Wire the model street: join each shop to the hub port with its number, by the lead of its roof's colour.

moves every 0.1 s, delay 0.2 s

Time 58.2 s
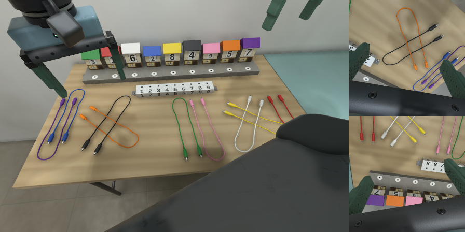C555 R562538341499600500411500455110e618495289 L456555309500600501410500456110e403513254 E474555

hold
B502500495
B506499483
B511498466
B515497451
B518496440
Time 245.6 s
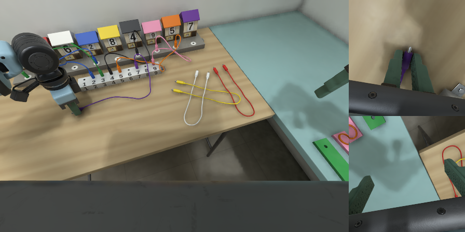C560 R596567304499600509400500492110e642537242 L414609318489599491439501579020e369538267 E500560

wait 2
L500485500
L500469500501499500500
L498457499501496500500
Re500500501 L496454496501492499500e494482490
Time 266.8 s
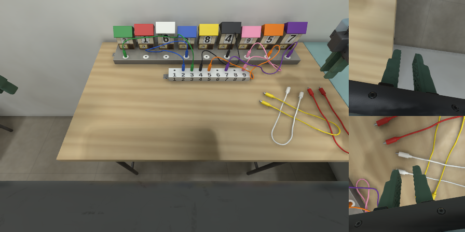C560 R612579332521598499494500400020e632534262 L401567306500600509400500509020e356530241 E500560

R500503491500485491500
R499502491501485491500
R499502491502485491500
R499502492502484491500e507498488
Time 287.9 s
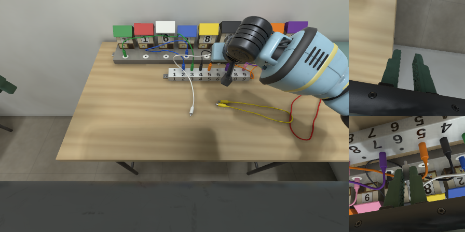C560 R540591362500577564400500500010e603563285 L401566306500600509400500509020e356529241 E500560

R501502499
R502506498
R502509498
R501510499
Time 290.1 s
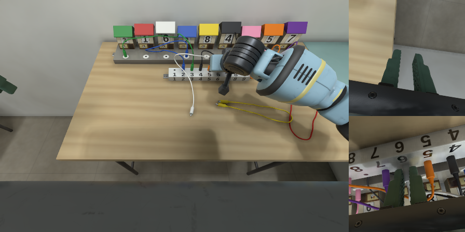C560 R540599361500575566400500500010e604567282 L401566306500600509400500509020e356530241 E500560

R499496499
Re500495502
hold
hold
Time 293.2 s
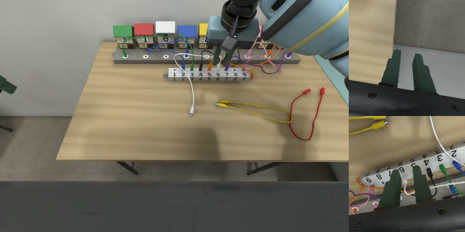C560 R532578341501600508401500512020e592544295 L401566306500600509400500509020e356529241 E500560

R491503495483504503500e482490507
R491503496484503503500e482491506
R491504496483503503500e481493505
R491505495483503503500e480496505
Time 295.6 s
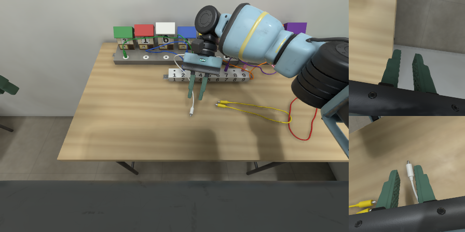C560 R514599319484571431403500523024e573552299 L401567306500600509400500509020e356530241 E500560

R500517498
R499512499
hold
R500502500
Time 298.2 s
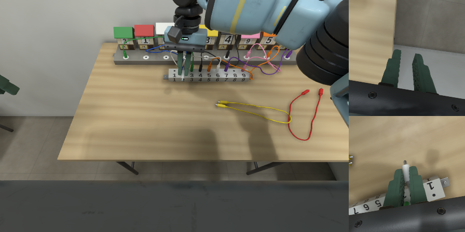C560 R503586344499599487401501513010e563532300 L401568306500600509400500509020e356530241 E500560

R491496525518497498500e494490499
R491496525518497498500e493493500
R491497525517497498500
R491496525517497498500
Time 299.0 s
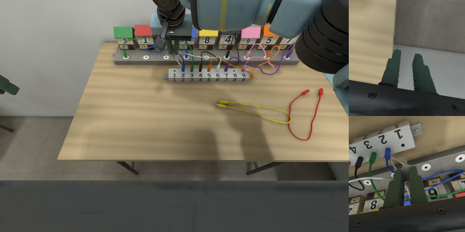C560 R496583364503593536400500506010e558527300 L401568306500600509400500509020e356530241 E500560

R490496525517497499500
R490498524517497499500e491499499
R491507524517498500500
R491516522516498500500
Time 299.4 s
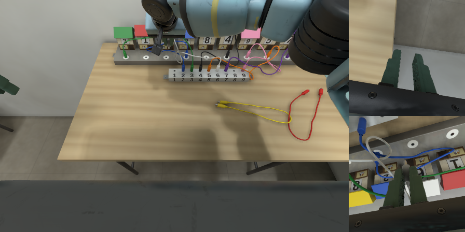C560 R491582375502581559400501502010e554527300 L401568306500600509400500509020e356530241 E500560

R495526515510498500500
R498527507504499500500
R501518502
hold
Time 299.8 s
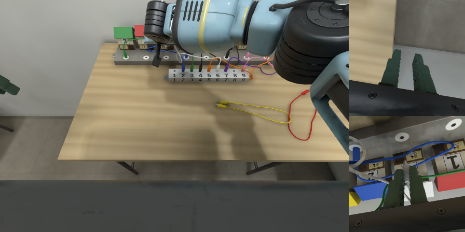C560 R489591382500571571400500500010e551535300 L401568306500600509400500509020e356530241 E500560

R500500500
hold
R500501500
R499504499
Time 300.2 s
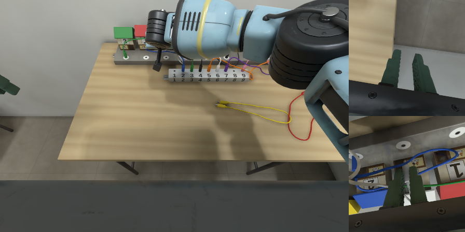C560 R489593382500571571400500500010e550536300 L401568306500600509400500509020e356530241 E500560

R499508499
R499511499
R499512499
R499511499
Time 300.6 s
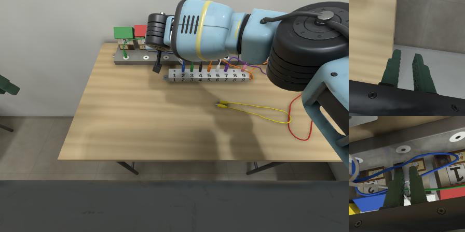C560 R489596382500571570400500500010e550538300 L401568306500600509400500509020e356530241 E500560

R500509500
R500508500e497501500
R500506500
R500505500
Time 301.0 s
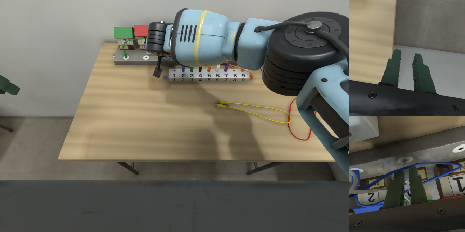C560 R488599381500571571400500500010e549539300 L401568306500600509400500509020e356530241 E500560

hold
hold
hold
R500509500
R500514500
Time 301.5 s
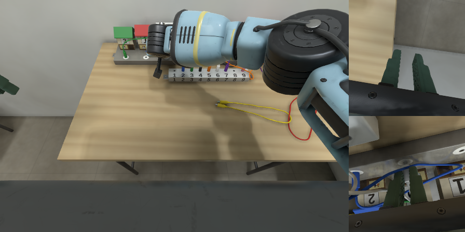C560 R488600381500570571400500500010e549539300 L401568306500600509400500509020e356530241 E500560

R500517500
R500519500
R500517500
hold
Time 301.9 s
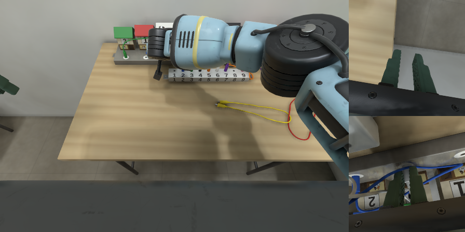C560 R488601382500569572400500500010e548541300 L401567306500600509400500509020e356530242 E500560

R500513500
R500508500
R500503500
R500499500
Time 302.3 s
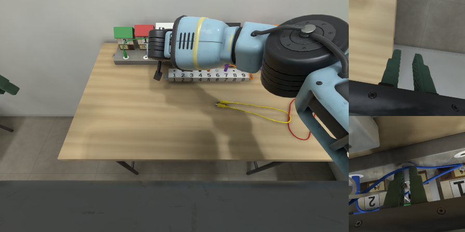C560 R488601382500569572400500500010e549540300 L401568306500600509400500509020e356530241 E500560

R500498500
hold
hold
R500498500501500500510
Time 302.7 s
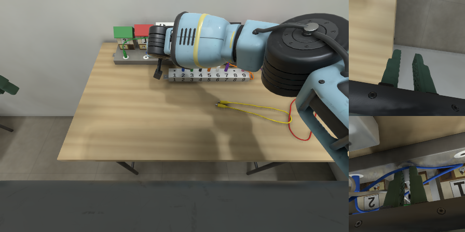C560 R488601381500571570400500500010e549540299 L401567306500600509400500509020e356530241 E500560

hold
hold
hold
hold
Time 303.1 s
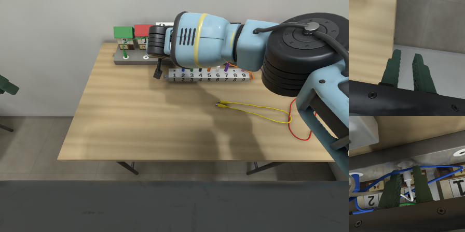C560 R488601381500570571400500500020e549540299 L401568306500600509400500509020e356530241 E500560

hold
R500491488
R499479477e514477502
R499466473e516470501
R501460473499500500500e518468499
R506459476496497500500e523468498
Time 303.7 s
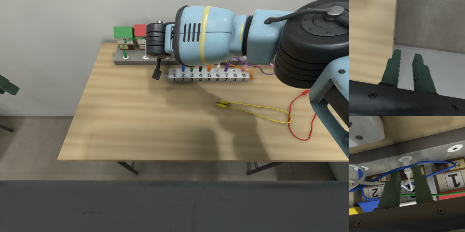C560 R488592373500570571400500500020e554532300 L401568306500600509400500509020e356530241 E500560

R512463479494493500500
R519478483491490499500
R525493486489487499500
R527501488488486499500
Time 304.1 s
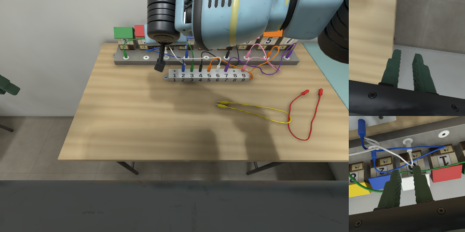C560 R493578364494576565400501491020e567521299 L401568306501600509400500509020e356530241 E500560

R528503489488486498500
R527503488488485497500e530498493
R528503488489486497500
R529502488489486496500
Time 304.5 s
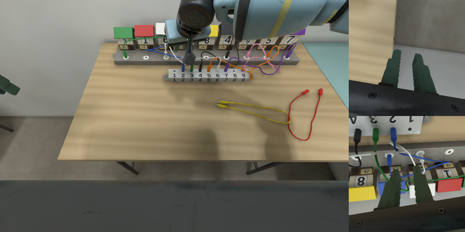C560 R505578359484586549405500469020e582520296 L401568306501600509400500509020e356530241 E500560

R529502488489486495500
R529502489489486495500
R529502489490486494500
R529502488490485494500
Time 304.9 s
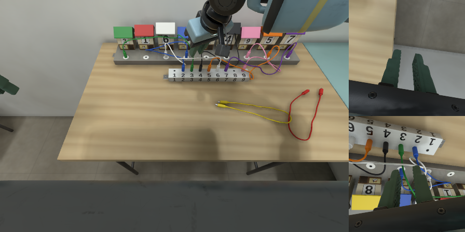C560 R518579354482593531414500450020e592522293 L401568306501600509400500509020e356530241 E500560

R529501488490486493500e510498495
R530502489491486492500e509497495
R530501489492486492500e508498496
R531501489492486492500e508499496
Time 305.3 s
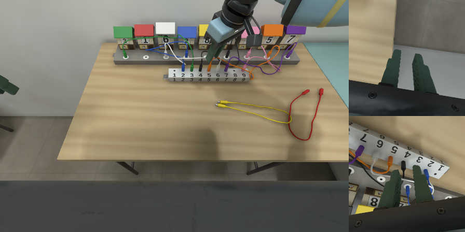C560 R531580349487598514427500432020e597521291 L401567306501600509400500509020e356530241 E500560

R531502489492486492500e507498496
R531501489492486491500
R532500489493486490500
R532500490494486490500
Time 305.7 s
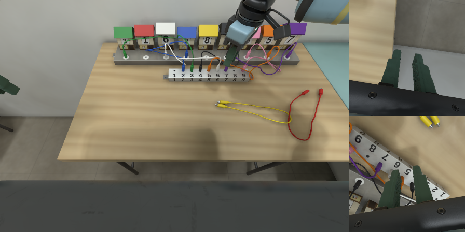C560 R545580344498600501443500418020e601521289 L401568306500600509400500509020e356530241 E500560

R532501490494486490500
R531501491495486490500
R531502491496485489500e508496494
R532502491496486489500e509495493
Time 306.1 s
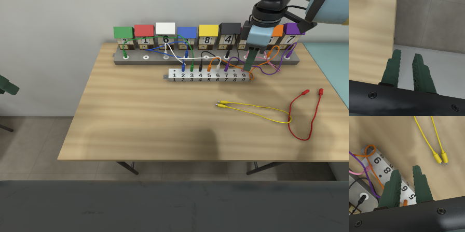C560 R559581340514599494462500408020e604521287 L401568306500600509400500509020e356530241 E500560

R532502491496486489500e508496494
R532503492497486489500e511498492
R532503492498486489500e512498491
R532502492499486489500e512495490
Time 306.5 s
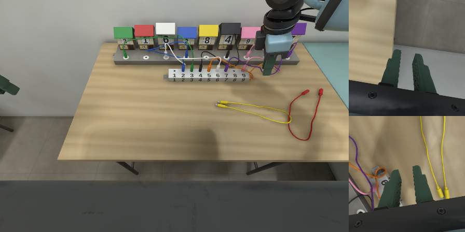C560 R575582336534594494485500401020e608519284 L401568306500600509400500509020e356530241 E500560

R532502492499486488500e513497489
R531502493500486489500e514498488
R531502493500486489500
R531502494501485489500
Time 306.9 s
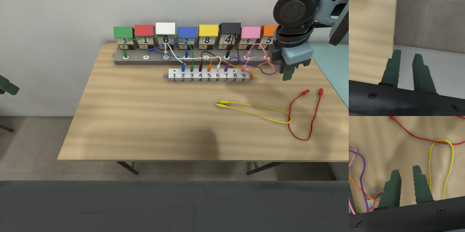C560 R587583333548588502504500400020e614518279 L401568306501600509400500509020e356530241 E500560

R531502494501486489500
R530502494502486489500
R529504495503486489500
R526510497504486489500
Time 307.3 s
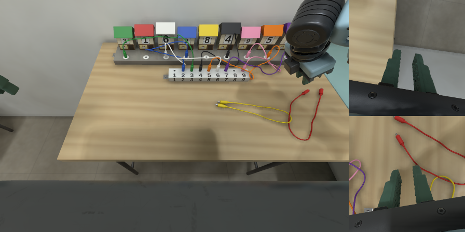C560 R600583330560578515525499403020e622518272 L401567306501600509400500509020e356530241 E500560

R522515500504486489500e515517487
R514518502503488491500
R508518503503491493500
R504512502502494496500e503511498
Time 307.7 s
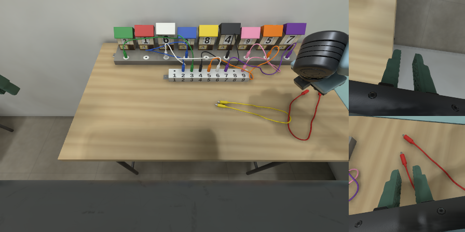C560 R610590331567567532544499410020e628525267 L401568306500600509400500509020e356530241 E500560

hold
hold
hold
R507503506500500500504
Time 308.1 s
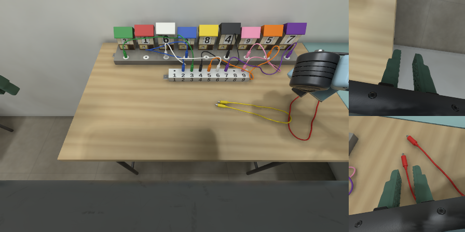C560 R611592331567564537549499413020e629527266 L401568306500600509400500509020e356530241 E500560

R514507512501499500500e504509497
R519511514501498500500e506513494
R521513514500498500500e504510494
R517516512500498500500e502509498
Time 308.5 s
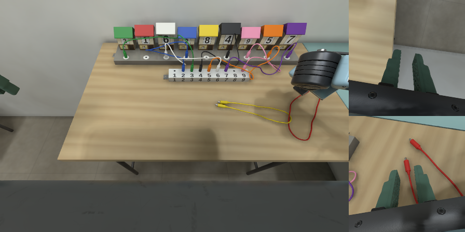C560 R616594335567564538550500413024e630529264 L401567306500600509400500509020e356530241 E500560

R512520509e500512501
R507523504e500517501
R503519502
R501515501
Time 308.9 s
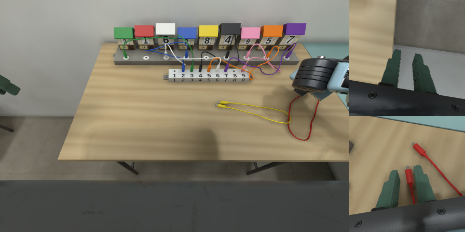C560 R622605339566564539551500414024e631536264 L401568306500600509400500509020e356530241 E500560

R501511501
R500506500
hold
hold
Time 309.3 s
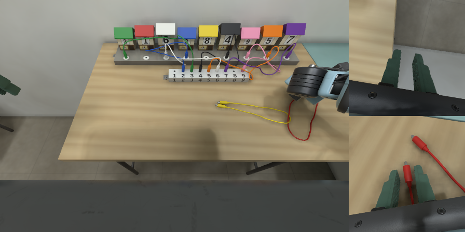C560 R622609340566564540551500414024e630538265 L401568306500600509400500509020e356530241 E500560

hold
R500501500
R500502500
hold
hold
R500502500499500500476
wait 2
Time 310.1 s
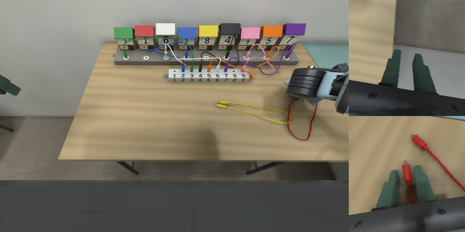C560 R622609340566564540551500414023e630538266 L401568306500600509400500509020e356530241 E500560

hold
hold
R502502499500500500500
hold
hold
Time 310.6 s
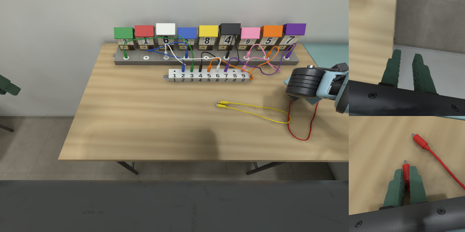C560 R622609340566564540552500414010e630538266 L401568306500600509400500509020e356530241 E500560

hold
R501487499499500500500
R501472499
R499459501499501501500
R498455500498501502500
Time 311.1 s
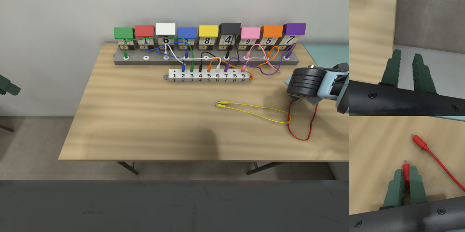C560 R622605340566564540552500415010e631536264 L401568306500600509400500509020e356530241 E500560

R496457499496502506500e503481493 Le501500500
R495460499495504510500
R493466498494505512500
R492473498493505513500
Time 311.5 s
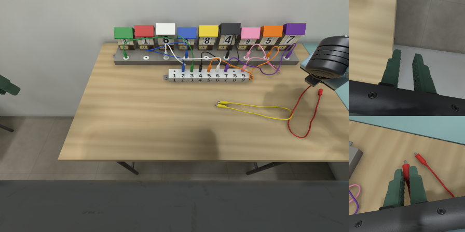C560 R621586339562570535550499413010e633528260 L402568306501600509400500509020e356529241 E500560

R492477498493505513500
R492476498493506514500
R491476497494506514500
R491476497494505514500
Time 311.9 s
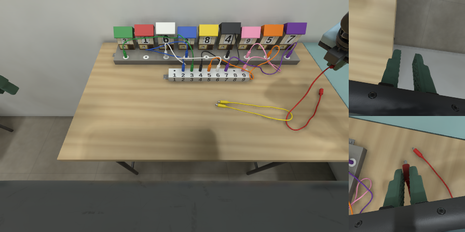C560 R617574338550584523543499410010e632524260 L401567306500600509400500509020e356529241 E500560

R491475498494505514500e496488502
R491474498494505515500
R490475498495505515500
R491476498495505515500
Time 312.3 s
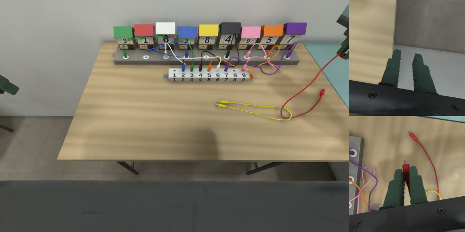C560 R613562337529595510535499406010e630520262 L402568306500600509400500509020e356529241 E500560

R491474498495505514500
R491474498496505514500
R490474499496506515500
R490474499496506515500
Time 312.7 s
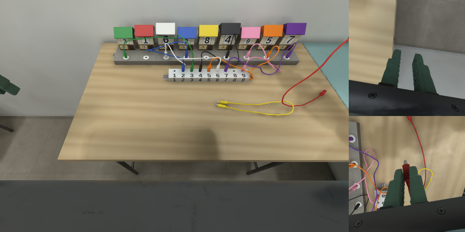C560 R609552336510599502529499404010e628517264 L401568306500600509400500509020e356529241 E500560

R491474499496505515500e493491504
R491474499497505515500
R490473499497505515500
R490473499497505515500
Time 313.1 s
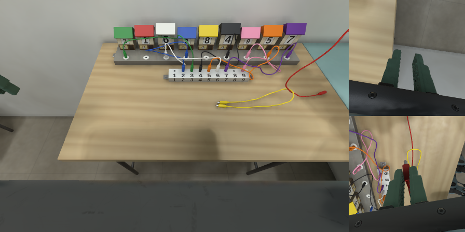C560 R605539335484599496521499402010e625513266 L401568306500600509400500509020e356529241 E500560

R491473499498505515500
R491473499498505515500
R490472500498505515500e493490503
R491472500498506515500e494489500
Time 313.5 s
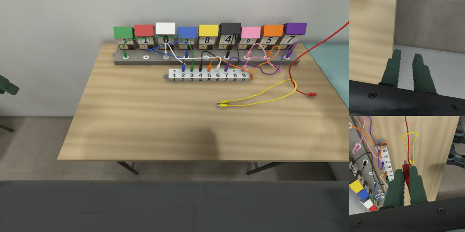C560 R601528335465593495514500401010e622511269 L401568306500600509400500509020e356529241 E500560

R491471500499506515500e495489500
R491472500499505516500e495491500
R491472500500505516500
R491472500500505515500
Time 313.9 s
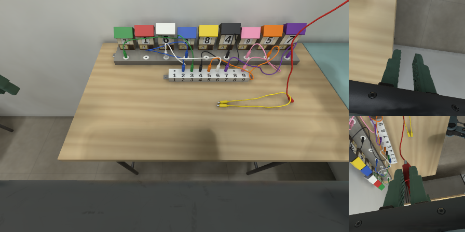C560 R597516334444583496506499400010e620506269 L401568306500600509400500509020e356529241 E500560

R492471501500505515500
R492471501500505516500
R492471501500505516500
R492472501500505515500
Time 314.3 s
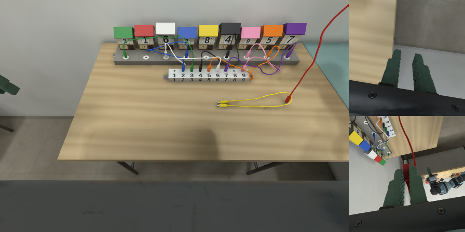C560 R593503334426567501499500400010e619506269 L401568306500600509400500509020e356529241 E500560

R493475501501505513500e503507502
R495480500501504511500e504509502
R497489500
R499496500
